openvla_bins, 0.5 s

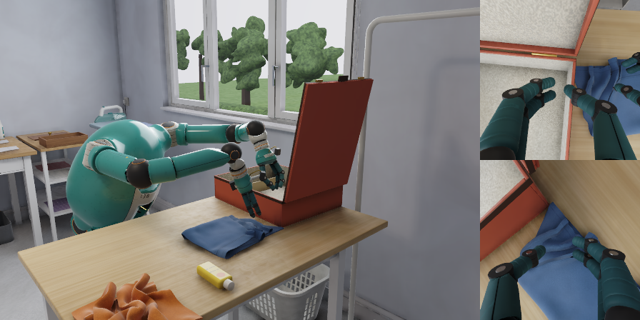R 51 174 1432, 35 85 40, 11 39 -91, 41, tips 0 -31 144, 12 27 148, -12 27 148. L 136 98 1537, 32 94 -11, -76 18 -63, 12, tips 0 15 145, 12 -15 146, -12 -14 147. Base. Camera 624, -1 -97 -25

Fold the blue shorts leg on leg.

127 124 129 138 183 156 79 128 130 128 128 126 127 128 126 127 136 125 135 123 128 125 1 128 122 128 128 133 128 128 134 127 128 128 128
